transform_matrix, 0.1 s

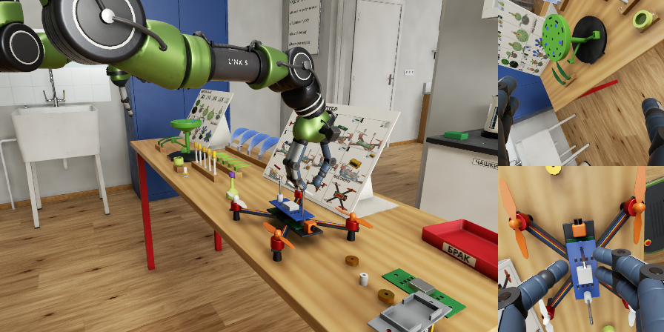R 567 -233 919, -6 1 -100, -97 25 6, 26, tips 0 -22 145, 12 21 147, -12 21 147. L 482 494 1065, 59 41 -70, -58 -39 -72, 126, tips 0 75 145, 12 -74 147, -12 -74 147. Base. Camera 47 -690 1148, 59 76 -27, 79 -62 -1
right matrix: -0.251 -0.966 -0.058 0.567 -0.968 0.251 0.013 -0.233 0.002 0.059 -0.998 0.919; gripper: 0.026; thumb: 0.000 -0.022 0.145; index: 0.012 0.021 0.147; middle: -0.012 0.021 0.147
left matrix: 0.566 -0.576 0.590 0.482 -0.825 -0.392 0.408 0.494 -0.004 -0.717 -0.697 1.065; gripper: 0.126; thumb: 0.000 0.075 0.145; index: 0.012 -0.074 0.147; middle: -0.012 -0.074 0.147
base: 0.000 0.000 0.000

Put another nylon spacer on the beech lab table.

right matrix: -0.126 -0.990 -0.064 0.582 -0.992 0.126 0.007 -0.165 0.001 0.065 -0.998 0.932
left matrix: 0.566 -0.576 0.590 0.482 -0.825 -0.392 0.407 0.494 -0.003 -0.717 -0.697 1.065
